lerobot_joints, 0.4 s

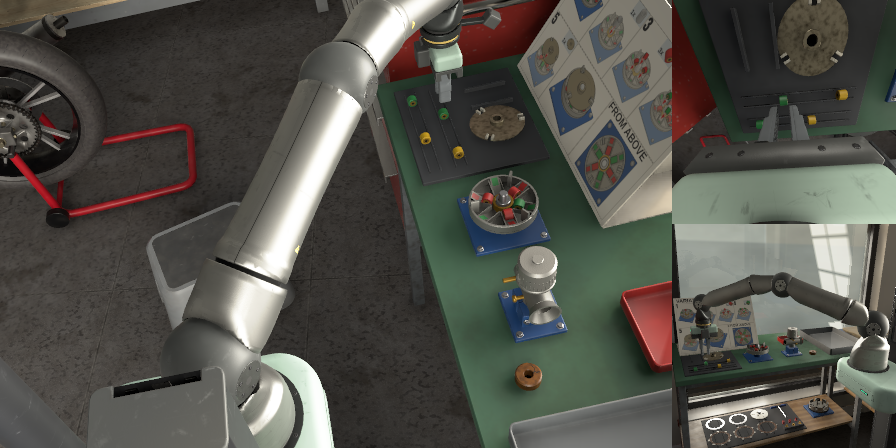R joints 37 64 5 47 -5 69 56, 617 -407 67, 0 0 -100, -100 -1 0, 16. Torso joints 493. Base. Camera -432 -190 1042, 63 2 -78, -14 -98 -14
{"j1.pos": 37.1, "j2.pos": 64.1, "j3.pos": 4.9, "j4.pos": 47.5, "j5.pos": -4.8, "j6.pos": 68.8, "j7.pos": 56.1, "grip.pos": 14, "t1.pos": 492.6, "forward.pos": 0.0, "left.pos": 0.0, "turn_left.pos": 0.0}

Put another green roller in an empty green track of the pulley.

{"j1.pos": 37.1, "j2.pos": 64.5, "j3.pos": 4.8, "j4.pos": 47.8, "j5.pos": -4.7, "j6.pos": 67.7, "j7.pos": 56.2, "grip.pos": 14, "t1.pos": 492.6, "forward.pos": 0.0, "left.pos": -0.1, "turn_left.pos": 0.0}
